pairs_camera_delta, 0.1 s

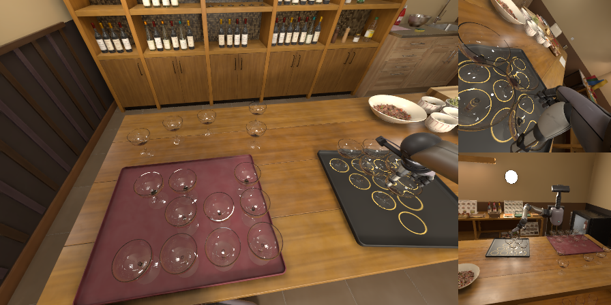R 545 91 559, 0 70 71, 99 -12 11, 81, tips 9 -9 103, 18 87 104, 3 89 103, -11 86 102. Base. Camera 1499, 0 -69 -72

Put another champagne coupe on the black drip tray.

position x=+1 y=-1 z=+0 rotation rx=+0.0 ry=-0.1 rz=+0.0 thumb thumb_x=+0 thumb_y=-2 thumb_z=+0 index index_x=+0 index_y=+2 index_z=+0 middle middle_x=+0 middle_y=+2 middle_z=-1 ring ring_x=+0 ring_y=+2 ring_z=+0 | base forward=+0 left=+0 turn_left=+0.0
